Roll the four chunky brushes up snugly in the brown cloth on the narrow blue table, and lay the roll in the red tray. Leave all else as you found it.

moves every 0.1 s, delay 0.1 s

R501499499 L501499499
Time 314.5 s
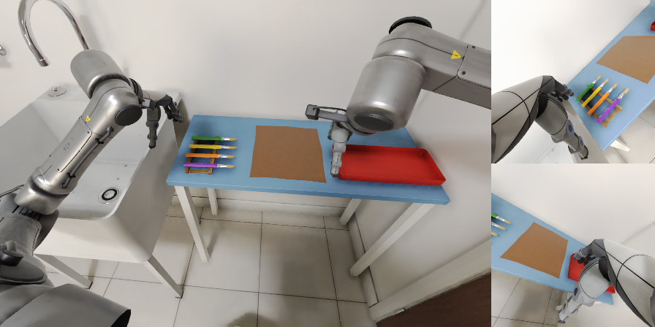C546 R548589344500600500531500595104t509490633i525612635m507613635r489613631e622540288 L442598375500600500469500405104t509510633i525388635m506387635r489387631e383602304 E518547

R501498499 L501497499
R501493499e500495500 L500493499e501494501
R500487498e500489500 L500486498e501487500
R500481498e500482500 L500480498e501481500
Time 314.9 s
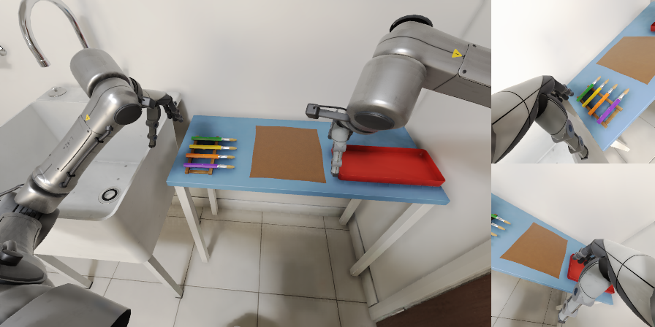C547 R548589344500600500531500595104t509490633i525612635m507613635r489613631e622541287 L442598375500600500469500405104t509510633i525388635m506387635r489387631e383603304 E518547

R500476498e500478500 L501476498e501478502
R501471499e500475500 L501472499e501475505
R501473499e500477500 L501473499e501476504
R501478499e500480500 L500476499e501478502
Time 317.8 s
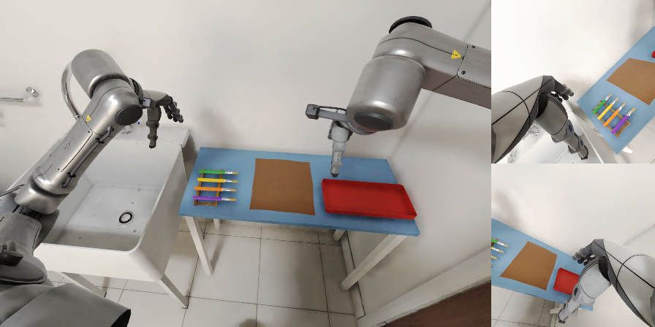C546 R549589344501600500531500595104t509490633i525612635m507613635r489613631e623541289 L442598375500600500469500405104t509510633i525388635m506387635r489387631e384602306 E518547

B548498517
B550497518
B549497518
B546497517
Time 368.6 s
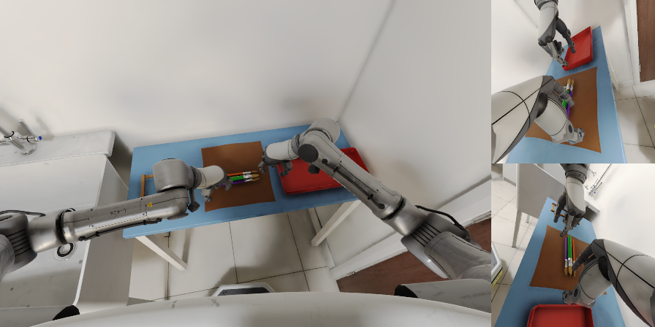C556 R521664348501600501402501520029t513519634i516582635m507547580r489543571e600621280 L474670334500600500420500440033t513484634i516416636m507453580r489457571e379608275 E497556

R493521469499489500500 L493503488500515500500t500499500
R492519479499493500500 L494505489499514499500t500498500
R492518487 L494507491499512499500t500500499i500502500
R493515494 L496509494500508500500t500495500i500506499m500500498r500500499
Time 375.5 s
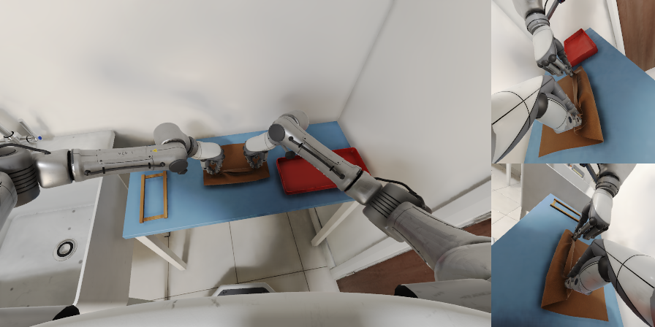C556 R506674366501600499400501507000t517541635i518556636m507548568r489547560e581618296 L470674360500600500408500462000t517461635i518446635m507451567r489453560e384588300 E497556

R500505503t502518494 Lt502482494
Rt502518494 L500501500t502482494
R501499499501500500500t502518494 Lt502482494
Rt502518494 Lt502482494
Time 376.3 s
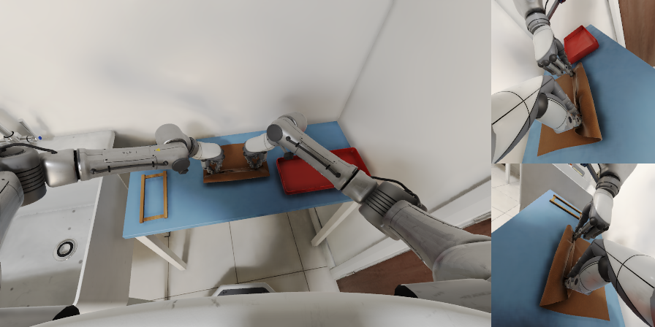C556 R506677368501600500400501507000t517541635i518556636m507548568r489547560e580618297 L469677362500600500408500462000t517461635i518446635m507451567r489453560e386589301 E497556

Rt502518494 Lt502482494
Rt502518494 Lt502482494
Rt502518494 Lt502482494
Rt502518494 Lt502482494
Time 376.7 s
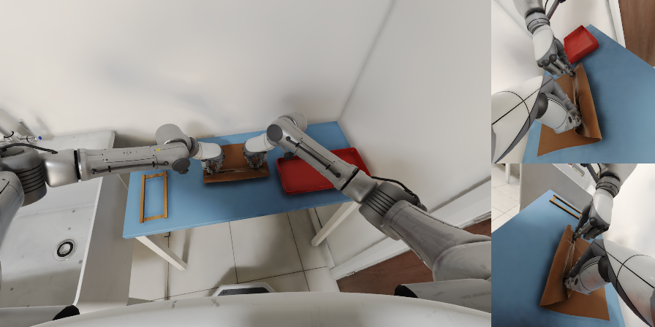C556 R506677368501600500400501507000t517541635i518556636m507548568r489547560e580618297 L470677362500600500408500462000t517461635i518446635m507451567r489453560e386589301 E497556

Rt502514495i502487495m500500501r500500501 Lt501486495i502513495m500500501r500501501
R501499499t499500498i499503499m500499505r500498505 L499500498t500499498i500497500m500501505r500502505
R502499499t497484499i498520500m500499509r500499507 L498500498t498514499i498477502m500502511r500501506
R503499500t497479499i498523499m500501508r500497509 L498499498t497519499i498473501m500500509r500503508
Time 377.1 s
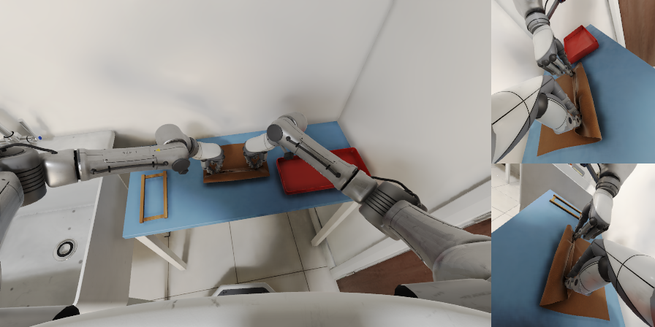C556 R506677368501600500400501507000t517540634i518557636m507548571r489546563e580618297 L469677362500600500408500462000t517462634i518444635m507452570r489455563e386589301 E497556

R503499500t497479500i499524500m500500507r500498507 L498499499t497520500i498475499m500500504r500502507
R503499500t498489500i499512500m500499504 L498499499t498510500i499489498m500500502
R503499499t499497500m500499503 L498499499m500500502
R503499499 L498499498m500501503
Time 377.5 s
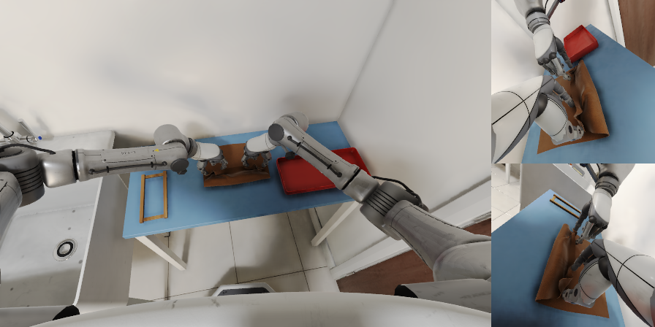C556 R507677368501600500400501507029t513519634i516582635m507547579r489543571e580618297 L468677362500600500408500462030t513481634i516418635m507453578r489457571e385589301 E497556

R503495500 L497495500
R502488503 L496487502
R502480508501499501500 L496480507500501500500
R501477514502498501500 L495477513502502500500
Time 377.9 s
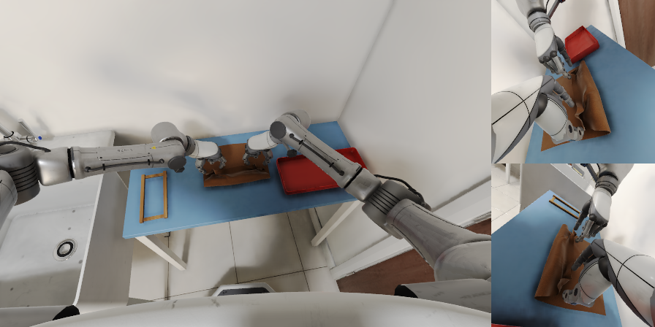C556 R508674369501600500400501506029t513519634i516583636m507547580r489543571e581617298 L467674363500600500408500462030t513481634i516418635m507453580r489457571e384587301 E497556

R500481523505495500500 L493481522505505501500
R498491534509492500500 L491491532509508503500
R496501539512489501500 L492501538511511504500
R496507538513489501500 L492507537512511504500
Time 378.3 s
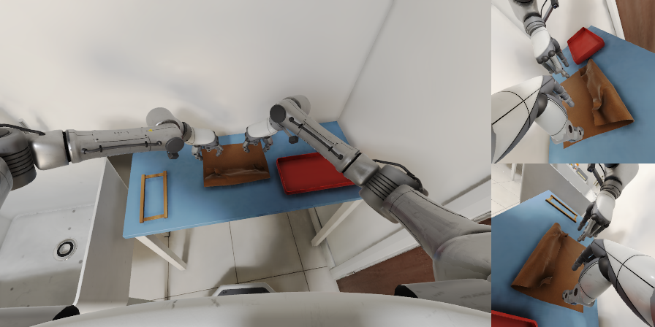C556 R507668381500600509400500498029t513519634i516583636m507547580r489543571e579612305 L464669374498600509405501470030t513481634i516418635m507453580r489457571e385580306 E497556

R497510532510491501500 L494510532510509502500
R497513525 L495513524
R497513517503499500500 L497514517502501501500
R498513511 L498513511
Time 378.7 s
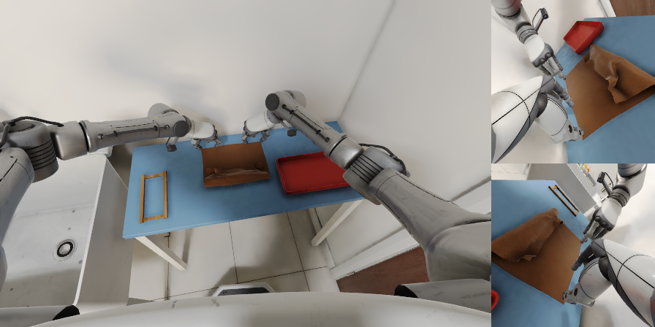C556 R506674394497598519401499487029t513519634i516583636m507547580r489543571e570606313 L461674387497598520402501480030t513481634i516418635m507453580r489457571e393581310 E497556

R499509506 L499509506
R500503502
R500499499500500500500
hold
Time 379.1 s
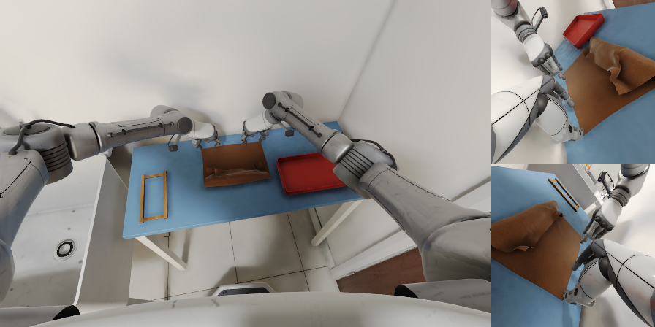C556 R505677397497598521401499487029t513519634i516583636m507547580r489543571e564604315 L461677389497598520402501480030t513481634i516418635m507453580r489457571e398584311 E497556

hold
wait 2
R500498497 L501498499
hold
R501498498
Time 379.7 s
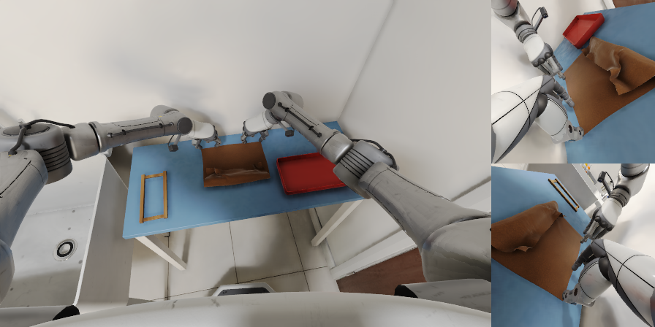C556 R505677397497598521401499487029t513519634i516583636m507547580r489543571e564604315 L461677389496598520402501480030t513481634i516418635m507453580r489457571e397584311 E497556

hold
hold
R501504498t500503500i500498500 L501503498t500498500i500501500
R501508497t501506500i500494500 L502508498t501495500i501504500
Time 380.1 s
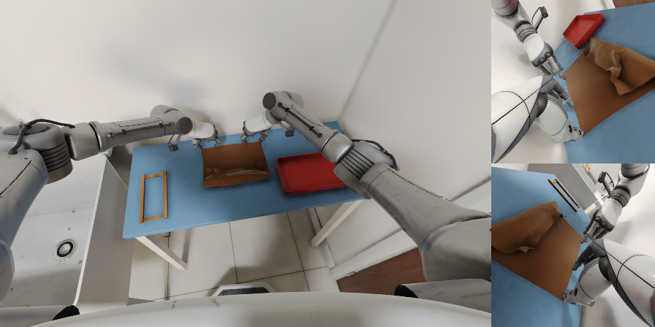C556 R505677397497598521401499487029t513519634i516583636m507547580r489543571e564604315 L461677390496598520402501480030t513481634i516418635m507453580r489457571e397584311 E497556

R500510497 L502510497
R500509498t501505500i500494500 L502509498t501496500i500504500
R499505498t501504500i500494500 L503505498t501496500i500504500
R499501498i500494500 L503502498
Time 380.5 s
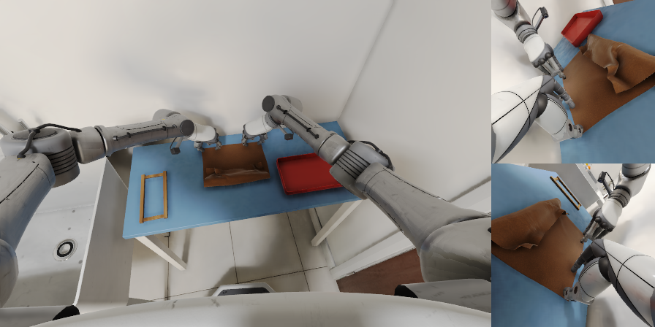C556 R505681397497598521401499487021t514525634i516577636m507547580r489543571e562604315 L461681390497598520402501480023t514477634i516422635m507453580r489457571e400587311 E497556

R498501498t500504500i500494500 L503502499i500504500
R498501498t501504500i501493500 L503502499t501495500
R498501498t501504500i501493500 L503502499i500503500
Rt501504500i501492499 L504502499t501495500i500503500
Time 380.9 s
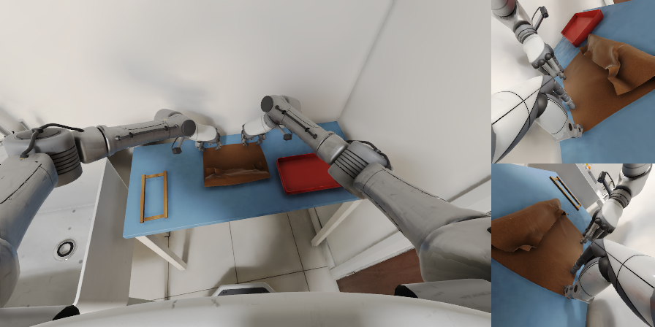C556 R504681397496598521401499487014t515529634i516572636m507547580r489543571e561604316 L462681390496598520402500480021t514476634i516426635m507453580r489457571e401587312 E497556

R499502498t501504500i501492499 L504502499t501494500i500503501
R499502498t501504500i501492499 L504502499i500503501
R498502498t501504500 L504502499t501493499i500504500
R498502498t501505500i501494500 L504502498t501494500i500505500
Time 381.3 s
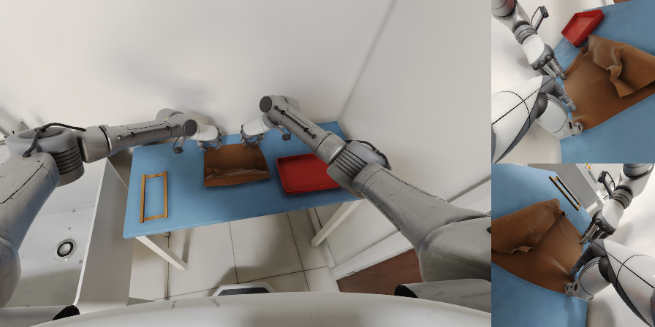C556 R503681397497598521401499487008t516532634i517565636m507547580r489543571e560604316 L463681391496598520402500480014t515472635i517431635m507453580r489457571e402587312 E497556

R498502498t501505500i501494500 L504502498t501494500i500505500
R498502498t501506500i501494500 L504502499e507500503
R498502498t501506500i501494500 L504502499t501493499i500505500
R498502498t501506500i501494499 L504503499t502491499i501505500
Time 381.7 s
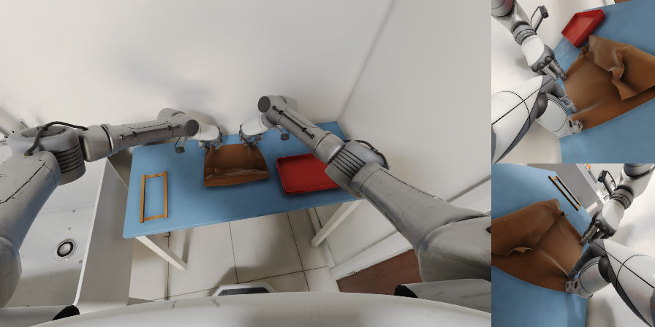C556 R502681397497598521401499487001t516536635i518559636m507547580r489543571e559604316 L465681391496598520402500480010t515470635i517436636m507453580r489457571e403587313 E497556

R498502497t502508499i501494498 L504502498i501505500
R498502497t502509499i501495499 L503502498t501494500i501505500
Rt501509499 Lt501495500i501504500
R499502498i500499500 Lt501494500i500504500
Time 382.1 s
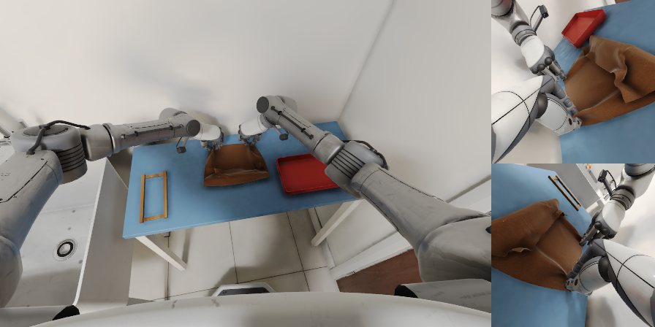C556 R501680396497598521401500487000t517540635i519553635m507547580r489543571e559604316 L466681391496598520402500480000t516464635i518442636m507453580r489457571e403587313 E497556

Rt502509499i500498499 Lt501493499i500505499
R500501498t501508498i500499500 Lt501492499i500505499
R500496496t502513496i501493498m500500498r500500498 L501496496t502491499
R501489493t502517493i502488495m500500496r500500497 L502489493
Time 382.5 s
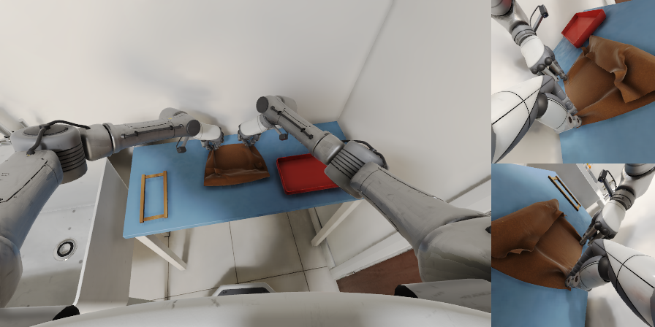C556 R501680396497598521401500487000t517543636i518555636m507547580r489543571e559604316 L466680391496598520402500480000t516462635i518445635m507453580r489457571e403586313 E497556

R502481490t502516494r500500497 L502481491t501494498i501504499
R503476487500499500500t502516495m500500497r500500497 L503476487t502488496i502511496m500500498r500499498
R504474483499499500500t502519494i502487495m500500497r500500497 L503473482499500499500t502483494i503516494m500500496r500500497
R503474481498500500500t502519494i502485494m500500497r500500497 L503473479498500499500t502481494i503517493r500500497
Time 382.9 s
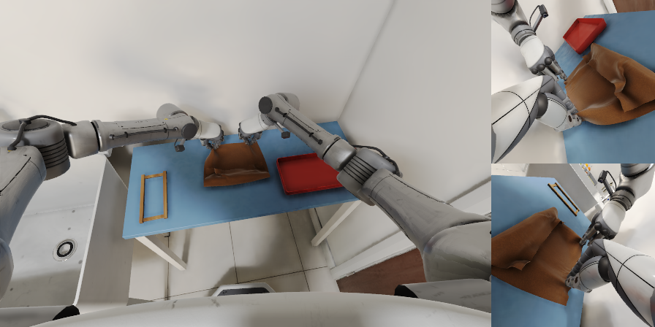C556 R501673392497598521401500487000t517543635i518554635m507547576r489543568e566607312 L467673386496598520402500480000t517461635i518445636m507453579r489456570e397582312 E497556

R503479483497500500500t502519493i503484493m500500497r500500497 L502478482498500500500t502481494m500500496r500500497
R502486488t501503499i500501500r500501498 L502485487498500500500t502481494m500500497r500500497e493491500
R501493493m500500502r500501502 L502492493t502481494m500500497r500500497e499493502
Rt501506498i501496499 Lt502482494m500500497r500500497
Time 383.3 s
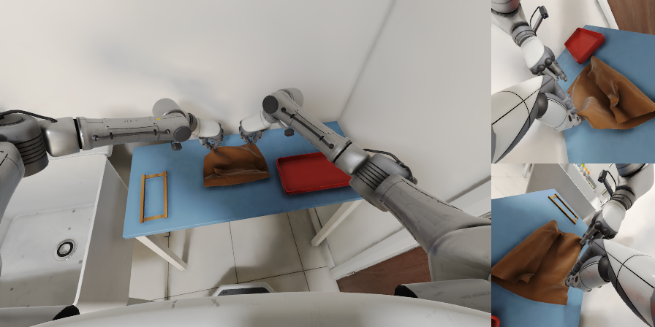C556 R502665386497598518401500487000t517544635i518556636m507547573r489544564e574608310 L467665381497598518402500480000t517460635i518445636m507453574r489457566e391577311 E497556

R501499499 Lt502482494m500500497r500499497
Lt502482494m500500497r500499497
Rt501504499i501496499m500500501r500500501 Lt502482494m500500497r500499497
Ri500497499m500500502 Lt502482494m500499497r500499498
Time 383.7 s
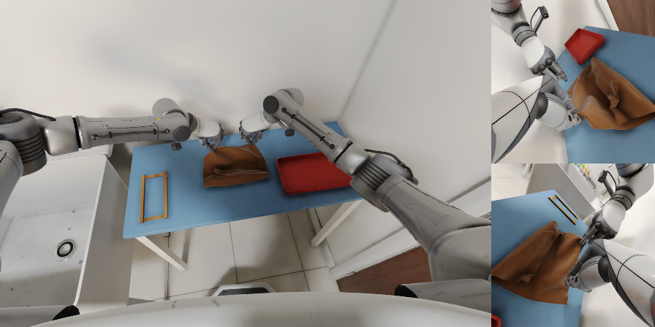C556 R502666386497598518401499487000t517544635i518556636m507547575r489544567e574608309 L468665380497598517402501480000t517460635i518445636m507453571r489456563e390576311 E497556

Rt501504498r500500502 Lt502482494
Ri500498499m500500502 Lt502482494m500499499r500498499
Rt501503499i500499500 Lt502482494m500499499
Rm500500501r500499501 Lt502482494
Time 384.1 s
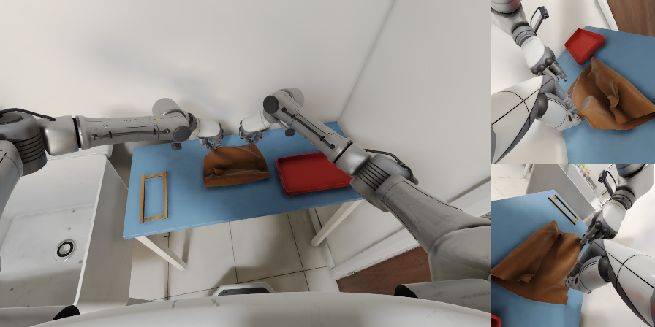C556 R502666386497598518401499487000t517542635i518555635m507547577r489544569e574608309 L468665380497598517402501480000t517460635i518445636m507452568r489454561e390576311 E497556

Rt501503499i500501500m500500501r500499501 Lt502482494
Rt501505498i500499499 Lt502482494
Lt502482494
Rt501503499i500502500 Lt502482494
Rt501504499i500502500m500500501 Lt502482494
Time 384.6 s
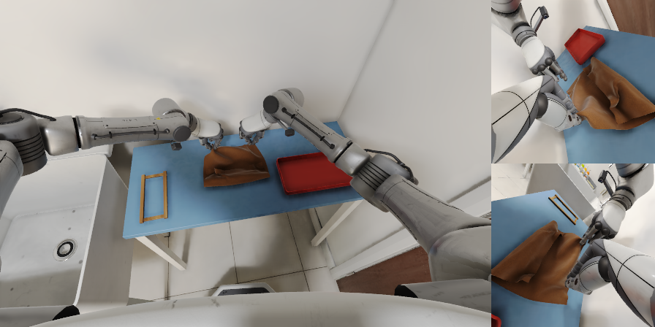C556 R502666386497598518401499487000t517541635i518554635m507547579r489543570e574608309 L468665380497598517402501480000t517460635i518445636m507452568r489453560e390576311 E497556

Lt502482494
Lt502482494
Lt502482494
Rr500500501 Lt502482494
Lt502482494
Lt502482494
Rt501504499 Lt502482494
Lt502482494
Lt502482494
Lt502482494
Lt502482494
Ri500503501 Lt502482494
Lt502482494
Ri500502500 Lt502482494
Rt501506498i500497499m500500498r500500498 Lt502482494
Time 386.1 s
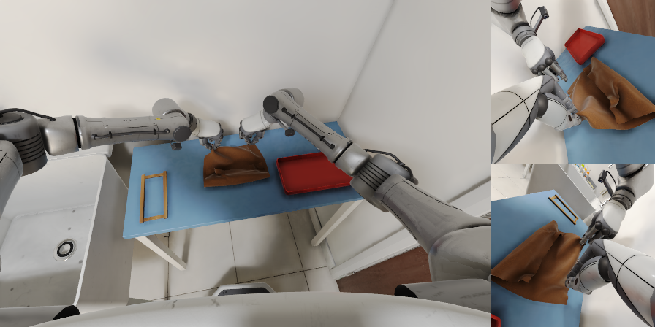C556 R502666386497598518401499487000t517542635i518556636m507547579r489543571e574608309 L468665380497598517402501480000t517460635i518445636m507452568r489453560e390576311 E497556

R500500499m500500497 L500500499t502482494
R500502502t500498499i500506501m500500498 L500502502t502482494
R499504504t497484500i498520502m500500501r500500501 L500505505t502482494
R499506506501500500500t496475500i498526501m500500503r500500502 L499506508501500500500t502482494
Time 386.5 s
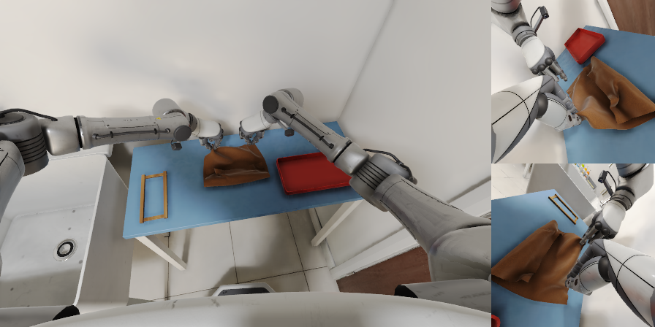C556 R502666387497598518401499487000t517541634i519556636m507547577r489543569e574608310 L467666381497598517402501480000t517460635i518445636m507452568r489453560e391577311 E497556

R499507506t497478499i498527500 L499507508t502482494
R498506506t498488499i499515498 L499507508501500500500t502482494
R498506506501500500500 L499507508t502482494
R499507506502500500500i500500499 L498507508502500501500t502482494
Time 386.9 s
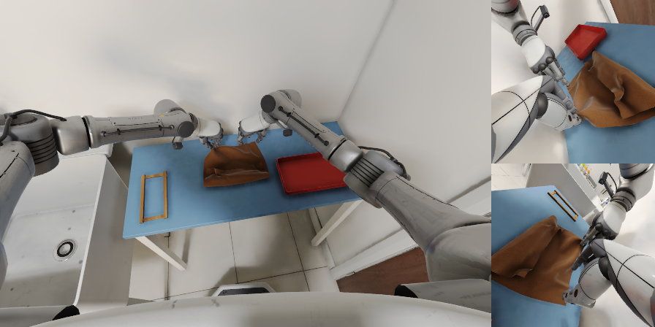C556 R501669390497598518401499486031t513518634i516584636m507547580r489543571e570607311 L467670385497598518402501480000t517460635i518445636m507452568r489453560e394578312 E497556

R499507506t500501500 L499507507t502482494
R499506506i500499500 L499507507t502482494
R499506505501500500500 L499507507501500500500t502482494
R499506503i500499500 L500507504t502482494
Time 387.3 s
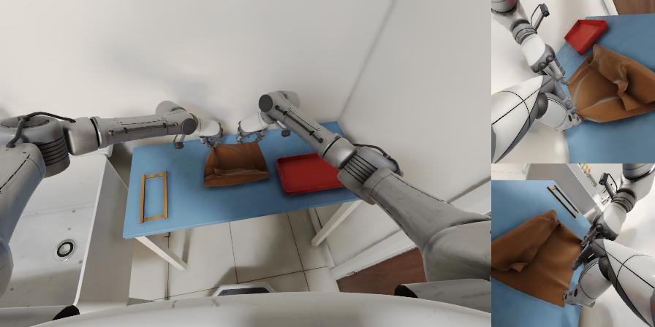C556 R501673393497598520401500486031t513519634i516584636m507547580r489543571e567606313 L466673389497598520402501480000t517460635i518445636m507452568r489453560e398581313 E497556

R500505501 L500507502t502482494
R500504500i500499500 L500506500t502482494
R500504499 L500507499t502482494
R500503499 L500507499t502482494
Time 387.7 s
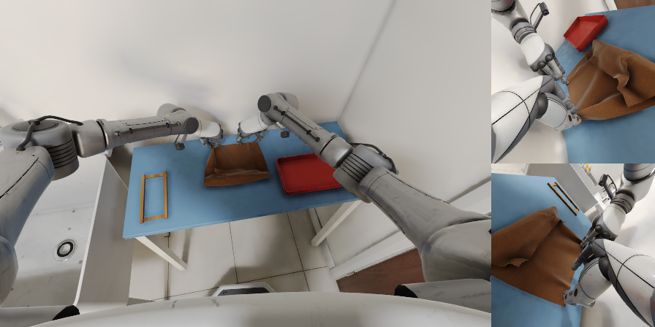C556 R501676394497598520401500486030t513519634i516583636m507547580r489543571e564606313 L466677390497598520402501480000t517460635i518445636m507452568r489453560e401584313 E497556

R501503499 L500506499t502482494
Lt502482494
L501500498t502482494
Lt502482494
